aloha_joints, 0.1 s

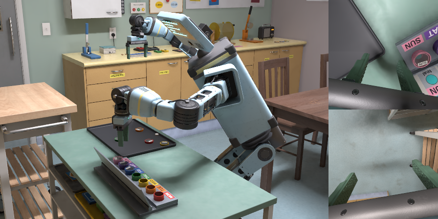R joints 156 49 -97 82 -70 111 -95, 524 -342 335, 1 0 -100, 76 65 1, 110. L joints 106 68 -70 104 85 -97 24, 493 406 84, 1 1 -100, 18 98 1, 55. Torso joints 336. Base. Camera 223 1935 702, 6 -95 -29, -100 -6 0
[1.857, 1.193, -1.219, 1.812, 1.486, -1.692, 0.419, 0.50, 2.722, 0.857, -1.687, 1.435, -1.222, 1.944, -1.649, 1.00, 0.336, 0.000, 0.000, 0.000]

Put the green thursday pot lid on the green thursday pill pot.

[1.871, 1.067, -1.231, 1.813, 1.469, -1.711, 0.540, 0.50, 2.721, 0.858, -1.687, 1.436, -1.222, 1.943, -1.649, 1.00, 0.336, 0.000, 0.000, 0.000]
